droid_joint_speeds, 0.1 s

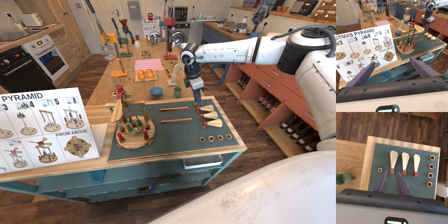R joints 104 40 -115 81 -88 91 142, 519 -343 93, -7 -30 -95, -97 23 0, 32. L joints -21 43 75 138 -70 97 -8, 306 345 261, 65 -51 -56, -54 -83 12, 128. Torso joints 388. Base. Head -21 47. Camera 145 -28 497, 64 -24 -73, -35 -94 0

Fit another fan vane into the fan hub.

[-0.15, 0.04, -0.04, -0.02, -0.10, -0.16, -0.01, 0.75, 0.00, 0.00, -0.01, 0.00, 0.00, 0.00, 0.00, 0.00, 0.000, 0.000, 0.000, 0.00, 0.00, 0.00]
